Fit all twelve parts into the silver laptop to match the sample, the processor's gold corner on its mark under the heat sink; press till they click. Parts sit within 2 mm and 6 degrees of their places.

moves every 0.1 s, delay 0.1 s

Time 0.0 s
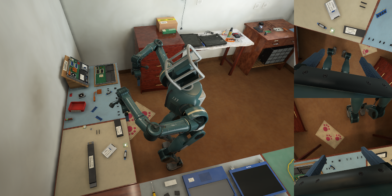C549 R487744511500600500526500403110e530695572 L470739420499600500474500597110e515701362

hold
R500502500 L500502500
R500509500e500509500 L500509500e500509500
R500517500e500518500 L500517500e500518500
R500523500e500523500 L500524500e500523500
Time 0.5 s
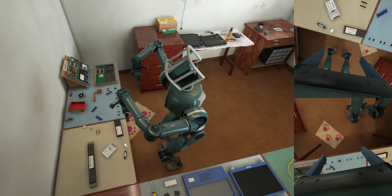C549 R487748511500600500526500403110e530699572 L470743420499600500474500597110e515705361

R500527500e500524501 L500527500e500524499
R500525500e500523501 L500525500e500523499
R500522500e500521500 L500522500e500521500
R500520500e500521500 L500520500e500521500
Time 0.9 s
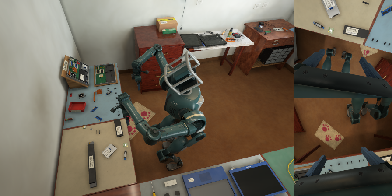C549 R487759511501600500526500403110e530709572 L470754420499600500474500597110e515715361

R500519500e500520500 L500519500e500520501
R500513500e501517499 L500513500e500517502
R500505500 L500505500
hold
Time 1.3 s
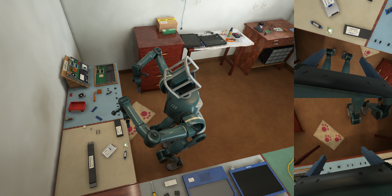C549 R487765511500600500526500403110e530716572 L470760420500600500474500596110e515722362

R500500500
hold
hold
hold
R500500500500501500500
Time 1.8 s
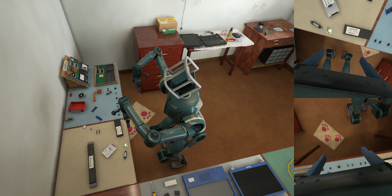C549 R487765511500600500526500403110e530716572 L470759420499600500474500597110e515721362

R499501502499503500500
R497501503498505500500
R496501504497507500500e504505503
R495501505496509500500e505507504
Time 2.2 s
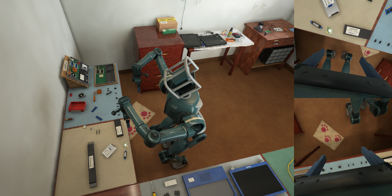C549 R486765511501600498520498402110e531718573 L470760420499600500474500597110e515721362

R494501506495512499500e505511505
R493502507495514499500e505514506
R492504507494515499500e505516506
R491505507493516498500e503519506
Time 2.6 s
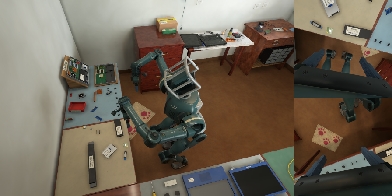C549 R484766514501600491502491400110e533723575 L470760420499600500474500597110e515721362

R491506506492517497500e502520505
R490507505491519496500e501522504
R489508502491519495500e498523503
R488510500491518494500e493525501
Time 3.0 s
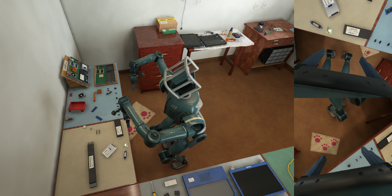C549 R479768516501597478474479406110e533733577 L470760420499600500474500597110e515721362

R486512497492518493500e491526499
R485512493492517492500e488526498
R485512489493516492500e485524495 Le501498500
R484512485494515491500e482521494
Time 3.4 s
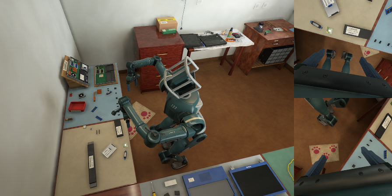C549 R473773514505594465448472419110e528744576 L470759420499600500474500597110e516721362

R483511481495515490500e477519490
R483510478496513490500e474515487
R484509476498512490500e474511486
R484507475501511491500e471506483
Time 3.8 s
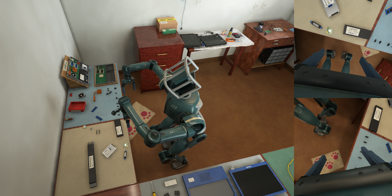C549 R466778506510590457429477433110e517751571 L470760420499600500474500597110e516721362

R484505474503511492500e471500482
R484503474504510493500e473497482
R484501476506510493500e472491480
R485499477508510494500e474486480
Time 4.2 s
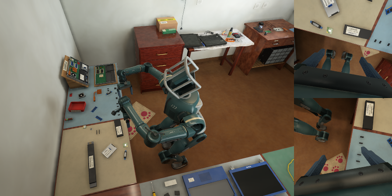C549 R459780494515590460417490445110e505750562 L470760420499600500474500597110e516721362

R486497480509509497500e477485480
R486496483510509498500e479481481
R486495486511510499500e482478481 Le500501500
R485492489511511501500e486478483
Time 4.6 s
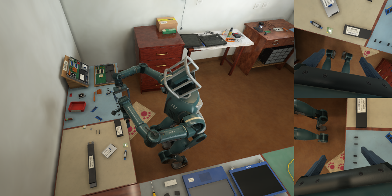C549 R453779486515595472410502457110e495742553 L470760420499600500474500597110e516721362

R486491492511510502500e488476483
R487491495510510502500e490477484
R487490497510510503500e493478486
R488490499509509504500e495480488
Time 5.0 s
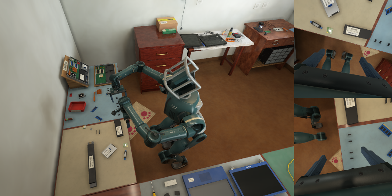C549 R447775483509598485404505472110e491732546 L470759420499600500474500597110e516721362

R490490500508508504500e497480489
R491491501507507503500e498482490
R492491502505506503500e499487493
R494493502504505503500e500489495
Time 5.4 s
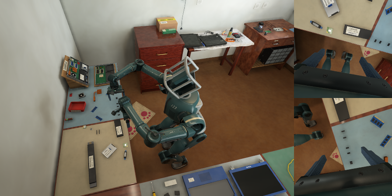C549 R443771483503600496401502484110e490724542 L470760420499600500474500597110e516721362

R496495501503503502500
R498497500502502501500
hold
hold
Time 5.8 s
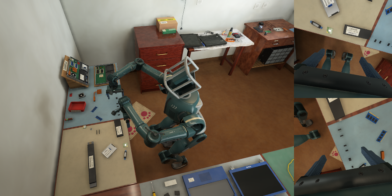C549 R441769484500600500401500489110e490722541 L470760420499600500474500597110e516721362

hold
B501499502
B503495507
B507489516
R499501501 B512483524
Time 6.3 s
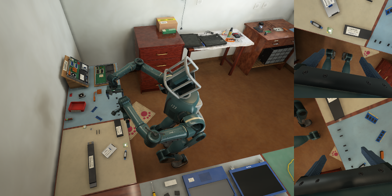C549 R440769483500600500401500487110e486722540 L470759419499600500472500596110e516721362

B515478532
B518474538
B521471543
B523469547
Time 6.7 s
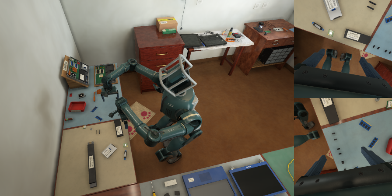C549 R428769476500600500403500477110e466722538 L464759416499600500463500593110e516721363

B525466551
B526465553
B526465553
B524467551
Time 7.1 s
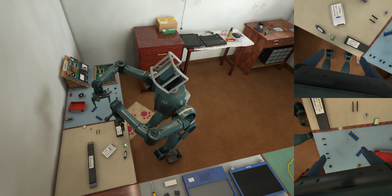C549 R411769463500600500407500463110e439722530 L456760409499600500449500586110e515721365

B523468549
B522470545
B519473539
B516478533
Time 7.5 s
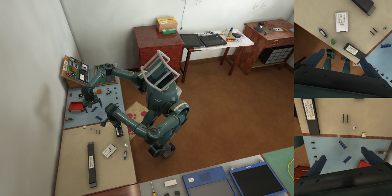C549 R398769449500600500414500450110e417722519 L450760402499600500437500578110e515721367

B512483527
B509488519
B505493510
hold
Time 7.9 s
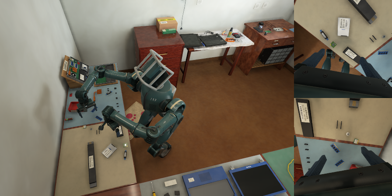C549 R392769441500600500417500444110e408722514 L447760398499600500432500573110e515721368

hold
R510506487500498500460 L518503493500496500500
R520513474500496500460 L535506486500493500500
R529517464501494500460 L548508480500490500500
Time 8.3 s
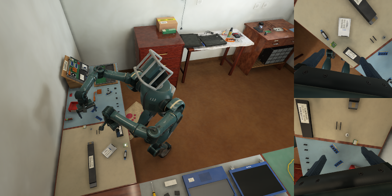C549 R394771437500600500419500442102e408723510 L452760396499600500429500570110e521722363

R532519460500494500460 L554508479500489499500
R533520459500494499460 L557508478500488499500
R533520459500494499460 L557509477500488500500
R534520458500493500460e509504459 L557509477500488499500e562508485
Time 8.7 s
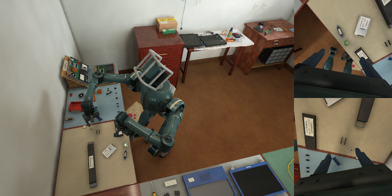C549 R408779420501600501424501435066e409725493 L475764387499600499418500558110e544725353

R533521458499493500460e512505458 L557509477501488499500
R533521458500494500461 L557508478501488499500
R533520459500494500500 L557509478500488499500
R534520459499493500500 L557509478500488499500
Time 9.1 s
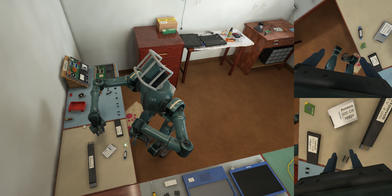C549 R423788402501600501431502428030e416728474 L500768378499600500410499543110e572730351

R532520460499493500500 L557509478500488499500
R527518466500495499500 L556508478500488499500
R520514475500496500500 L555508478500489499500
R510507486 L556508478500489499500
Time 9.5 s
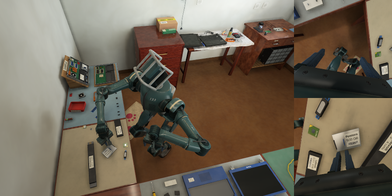C549 R436796387502600502438502422013e426734459 L524772368500600500403500526110e600738360

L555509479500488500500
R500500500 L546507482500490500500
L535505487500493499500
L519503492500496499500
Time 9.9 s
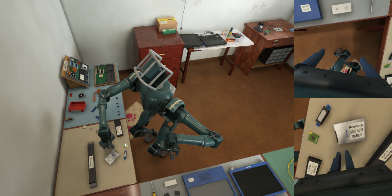C549 R438797384501600501439501421013e427734458 L546775360499600500401499511110e618743375

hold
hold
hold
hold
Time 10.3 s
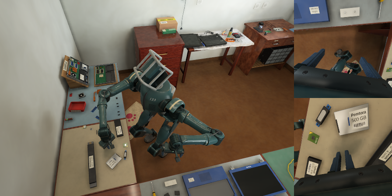C549 R437797385501600501439501421013e427734458 L549775359500600500400500508110e619743376

hold
R510498490
R520495480500501500500
R526495476
R524497478500501499500
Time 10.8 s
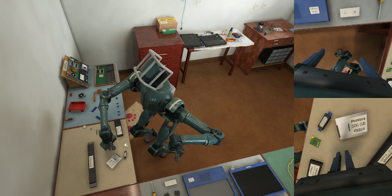C549 R443796379501600501438502421013e434735452 L549776359500600500400500508110e619743376

R515499486500501499500
hold
R500500500
hold
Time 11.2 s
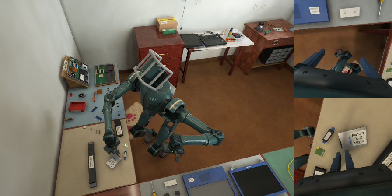C549 R448795374502600501437502422013e438735448 L549775359500600500400500508110e619743376

B501500501
B505505501
B512512500
B517518499
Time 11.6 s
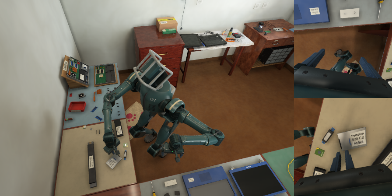C549 R448795371502600501437502422013e438735445 L549775356500600500400500508110e619743373

B517518500
B511513500
hold
hold
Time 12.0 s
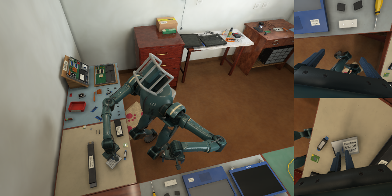C549 R448795363502600501437502422013e438735437 L549776348500600500400500508110e619743365

L500499501
hold
hold
hold
R500514500
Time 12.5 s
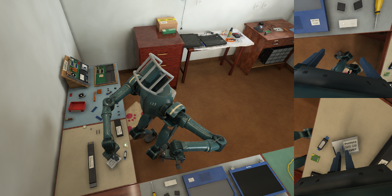C549 R448795364502600501437502422013e438735438 L549775349500600500400500508110e619743365

R500527500
R500527500
R500518500
R500511500
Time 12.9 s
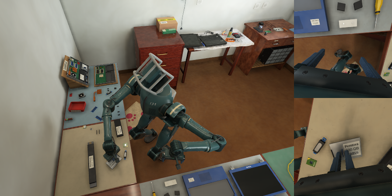C549 R448804364502600501437502422013e438740437 L549775348500600500400500508110e619743365

R500507500
hold
R500504500500500500487
hold
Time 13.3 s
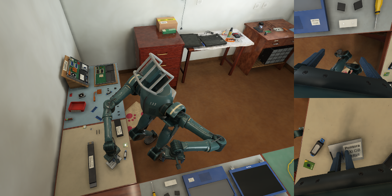C549 R448806364501600501437502422013e438741437 L549775349500600500400500508110e619743365

hold
hold
hold
hold
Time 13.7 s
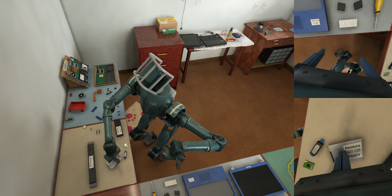C549 R448806364501600501437501422001e438741437 L549775349500600500400500508110e619743365

R498485507501502500500 L510500489500493500500
R496468516500505500500 L520499478500487500500
R492466534500510500500 L524499474500485500500
R489478550500514500500 L522499476500486500500
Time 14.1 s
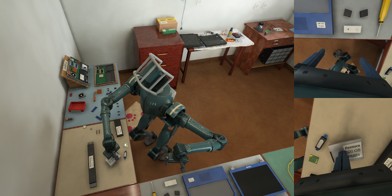C549 R447797371501600501431501427001e430734444 L556775341500600501400500493110e622744369

R486488560501517500500 L514500485500491499500
R487494564501518500500 L506500494
R487498565501518500500 L500500499499499500500
R486499564501518500500
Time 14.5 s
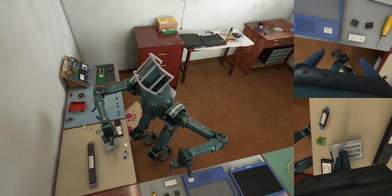C549 R441793398500600500415501447001e414729467 L560775337500600500401500484110e623744370

R486499564501518499500e480493560 L500500501500500500500
R486499564501518500500e485494563
R486499564501518500500e490498565
R486500564501518500500e496501566
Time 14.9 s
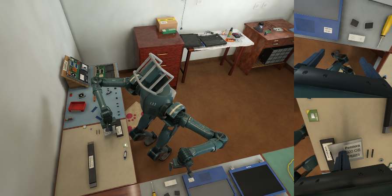C549 R434793425501600501404501471001e407727494 L560775337500600501401500484110e623744371

R486500565501518500500
R486500564501518500500
R486499564500518500500
R486499564501517500500
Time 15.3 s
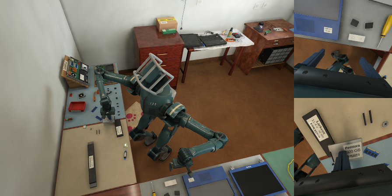C549 R428793453501600500400501498001e410731525 L560775337500600501401500484110e623744371

R486499564501517500500
R486500563501518500500
R485499564501518500500
R485499564501518500500
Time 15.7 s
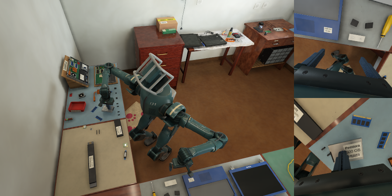C549 R422792480501600500403501524001e427742554 L560775337500600501401500484110e623744371

R486499564501517500500e558532546
R486500564501517500500
R485500564500518500500e557517528
R485500564501518500500e552498523
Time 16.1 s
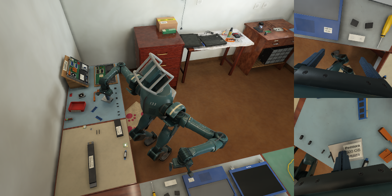C549 R416792506501600499412502548001e452753571 L560775337500600501401500484110e623743371

R485499565501518500500e549481519
R485498564501518501500e544482514
R485498565501518501500e535491508
R485499564501517500500e525500504
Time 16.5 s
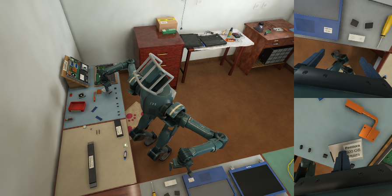C549 R410792534501600499428501570001e470748577 L560775337500600501401500484110e623744370

R485499564501517500500e517500502
R485500563501517500500e513499502
R487500554500515501500e507498501
R490499542500512501500e501499500
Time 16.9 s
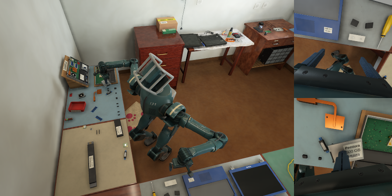C549 R404792559500600499447501585001e476748578 L560775337500600500401500484110e623744371

R494499524501507500500e500500500
R498500508
hold
hold
hold
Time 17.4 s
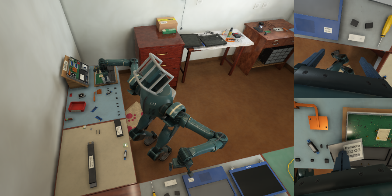C549 R402791566500600500453500588001e475747578 L560775337500600500401500484110e623743371

B500497498
B501492494
B502487489
B504481485
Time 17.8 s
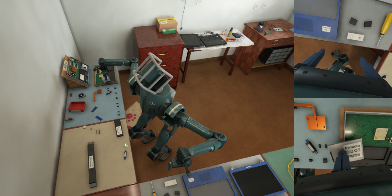C549 R402791570500600500454500589001e475747581 L555775339500600501401500486110e619744371

B504476481
B505472478
B505468475
B505466473
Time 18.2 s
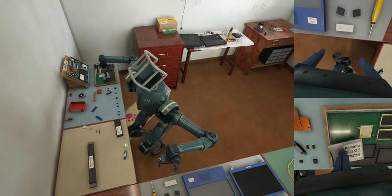C549 R399791585500600500460500592001e473747591 L537775345500600501400500493110e603743373

B505465472
B506464471
B506464472
B505466473
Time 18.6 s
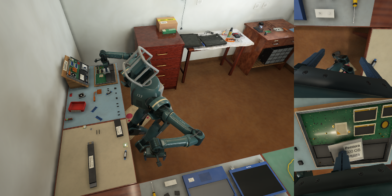C549 R397791606500600500468500595001e472747606 L514775355500600500400500501110e583743377

B504469475
B504472477
B504476481
B504481485
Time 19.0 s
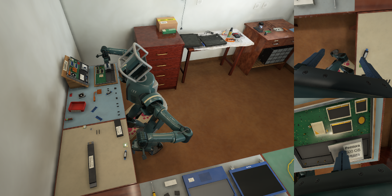C549 R398792623500600500475501597001e472747618 L497775364500600500400500508110e567743382

B503486489
L500500499 B501492493
hold
hold
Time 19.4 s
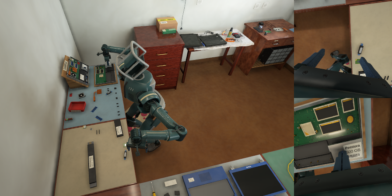C549 R398792629500600500477501597001e472747622 L491775367500600500401500510110e561743383

hold
hold
hold
R500506500
R500513500
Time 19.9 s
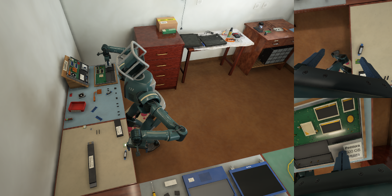C549 R398792628500600500477500597001e472748621 L492775367500600500401500510110e561743383

R500516500
R500514500
R499508500
hold
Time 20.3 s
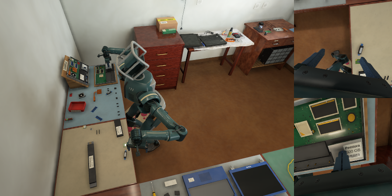C549 R398798629501600500477500597001e473748621 L492775367500600500401500510110e561743383

R500500500
hold
hold
R505500502500501500500
R509500504
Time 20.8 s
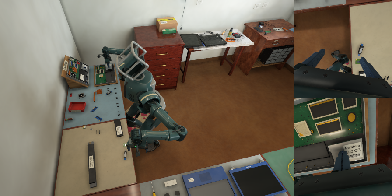C549 R399798629500600500477500597001e473748621 L492775367500600500401500510110e561743383

R507499503
hold
hold
hold
R500502500
